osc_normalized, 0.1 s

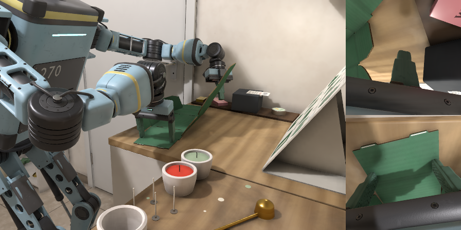R 435 -5 866, 2 21 -98, -100 10 0, 92. L 602 380 915, 21 -45 -87, 85 52 -7, 0. Base. Camera 678 -758 1185, -24 92 -30, 97 25 1

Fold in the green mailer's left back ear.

[0.000, 0.000, 0.000, 0.000, 0.000, 0.000, -0.68, 0.000, 0.000, 0.000, 0.000, 0.000, 0.000, 1.00, 0.000, 0.000, 0.000]
